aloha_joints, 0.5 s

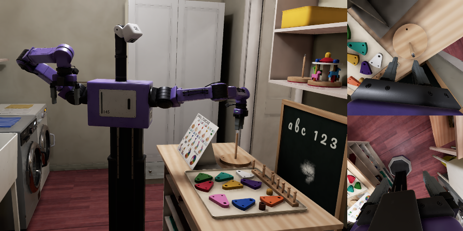R joints 151 48 61 114 -10 -114 95, 386 -175 1259, 0 0 -100, 0 -100 0, 94. L joints 132 75 -119 79 107 -99 -69, -188 693 1039, 1 -2 -100, -82 57 -2, 40. Torso joints 832. Base. Camera 1754 402 1505, -98 -6 -21, -7 100 3
[2.301, 1.304, -2.085, 1.377, 1.874, -1.724, -1.213, 0.42, 2.629, 0.833, 1.066, 1.991, -0.177, -1.995, 1.657, 1.00, 0.832, 0.000, 0.000, 0.000]

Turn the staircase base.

[2.312, 1.374, -2.165, 1.341, 1.952, -1.769, -1.225, 0.42, 2.630, 0.833, 1.066, 1.993, -0.177, -1.995, 1.658, 1.00, 0.832, 0.000, 0.000, 0.000]
